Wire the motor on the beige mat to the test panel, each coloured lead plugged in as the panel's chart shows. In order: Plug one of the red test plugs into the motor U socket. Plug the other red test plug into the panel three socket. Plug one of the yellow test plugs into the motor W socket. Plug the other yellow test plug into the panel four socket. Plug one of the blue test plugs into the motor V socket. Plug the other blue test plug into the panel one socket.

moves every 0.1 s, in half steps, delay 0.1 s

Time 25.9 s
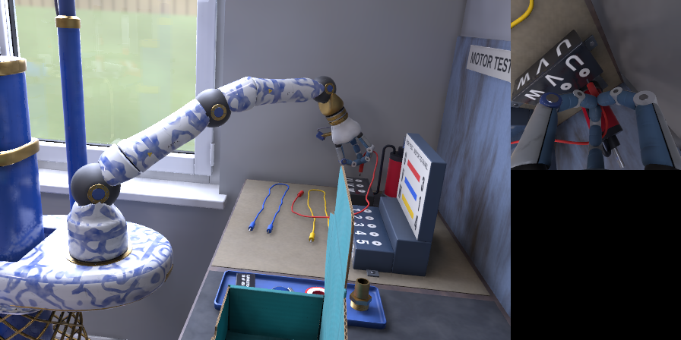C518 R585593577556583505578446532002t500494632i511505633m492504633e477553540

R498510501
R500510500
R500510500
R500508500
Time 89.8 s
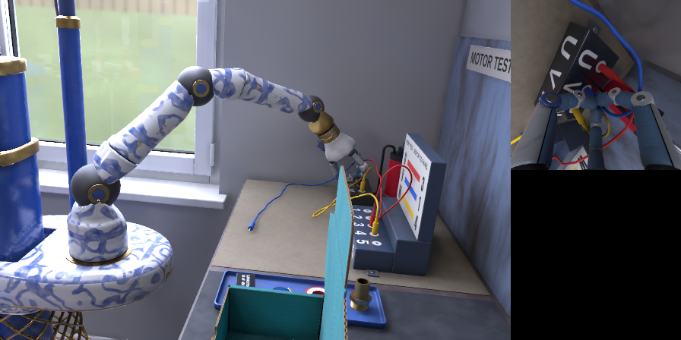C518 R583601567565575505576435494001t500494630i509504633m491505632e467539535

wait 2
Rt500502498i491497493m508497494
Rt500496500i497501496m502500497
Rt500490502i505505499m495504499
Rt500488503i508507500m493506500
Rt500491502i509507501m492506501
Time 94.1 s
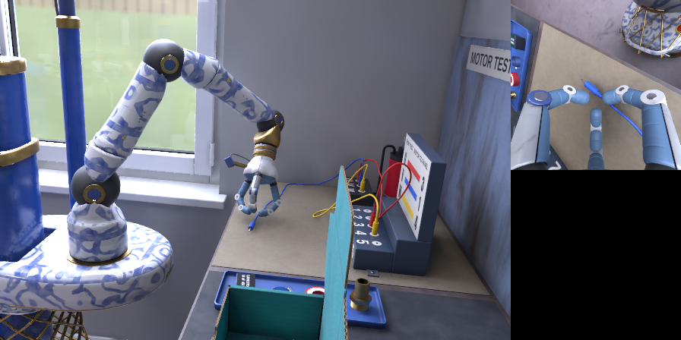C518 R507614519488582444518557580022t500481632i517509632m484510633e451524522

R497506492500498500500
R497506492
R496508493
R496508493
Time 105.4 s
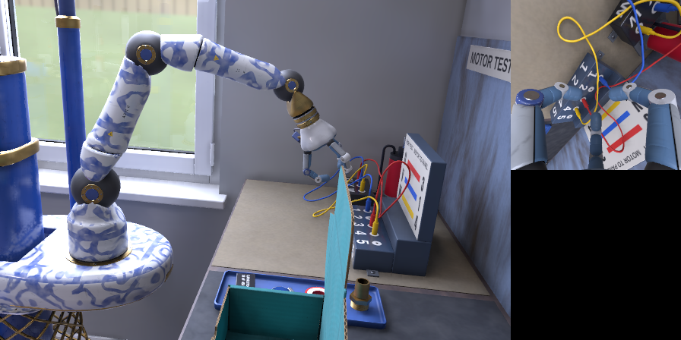C518 R555583522555584497584445500047t500468635i527516635m473516635e443519515

R431434513501500516500m491505509
R443446511501500515500
R455456509500500513500
R468470507501500510500t500499500
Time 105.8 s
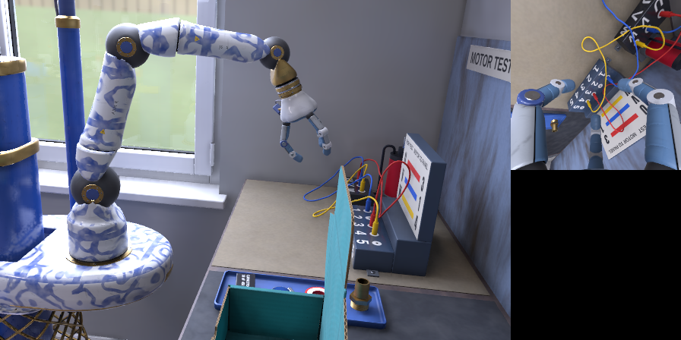C518 R541570525546589497589454500072t500457647i539522646m461522646e432516514

Rt500498500
hold
hold
hold
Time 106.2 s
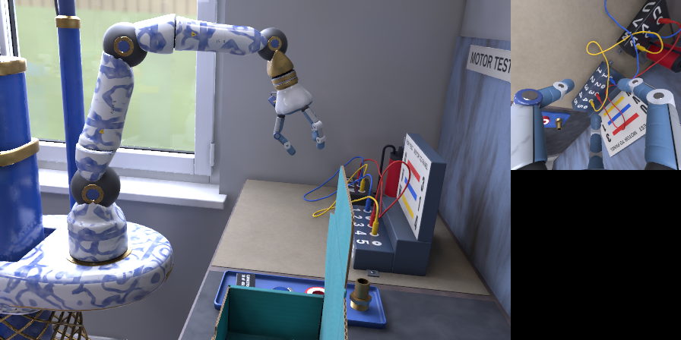C518 R538567526543590498590457500074t500455646i539522647m461522646e431516514

hold
hold
hold
hold
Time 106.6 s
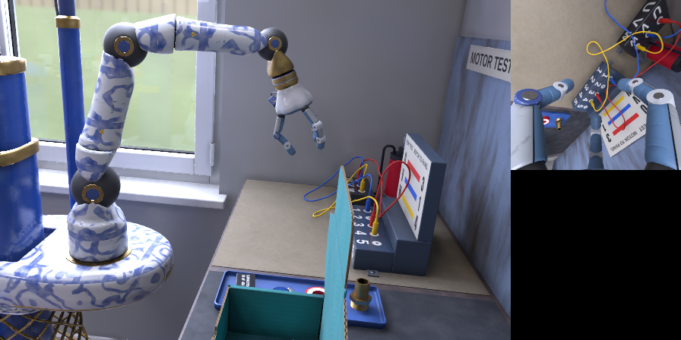C518 R538567526543590498590457500074t500455646i539522647m461522646e431516514

hold
hold
hold
hold
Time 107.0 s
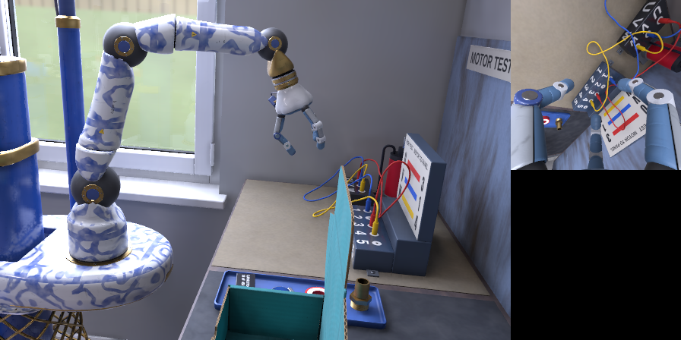C518 R538567526543590498590457500074t500455646i539522647m461522646e431516514

done
